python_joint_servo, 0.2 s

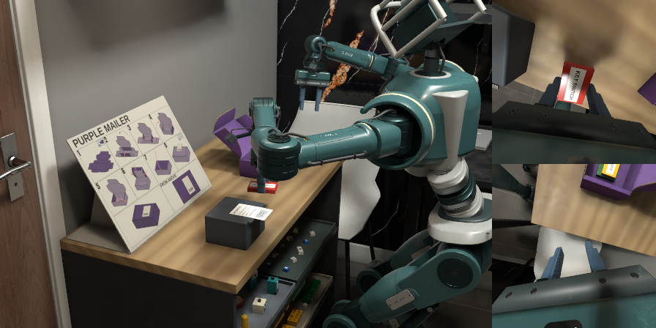R joints 85 53 -67 95 -82 102 -81, 475 -248 927, -1 19 -98, 82 56 10, 42. L joints 90 63 -87 122 -88 93 -102, 378 251 852, -1 1 -100, 32 -95 -1, 49. Torso joints 270. Base. Camera -314 1514 1489, 47 -80 -37, -86 -51 -1
right.servo_j([1.482, 0.917, -1.175, 1.667, -1.438, 1.775, -1.406])
right.gripper.move(0.042)
left.servo_j([1.568, 1.098, -1.513, 2.127, -1.535, 1.631, -1.785])
left.gripper.move(0.049)
torso.move(0.270)
base.move(0.000, 0.000, 0.000)

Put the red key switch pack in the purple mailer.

left.servo_j([1.581, 0.983, -1.499, 2.071, -1.517, 1.648, -1.559])
left.gripper.move(0.039)
